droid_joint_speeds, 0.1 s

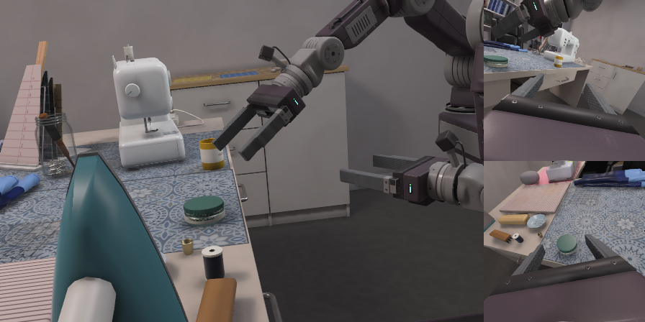R joints -25 45 75 -1 4 1, 677 94 124, 75 34 -56, 42 -91 0, 96. L joints 28 59 133 99 92 -11, 433 95 54, 60 -80 0, -80 -60 1, 96. Torso joints 473. Camera 710 959 333, -5 -96 -26, -99 8 -10

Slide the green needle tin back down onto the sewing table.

done
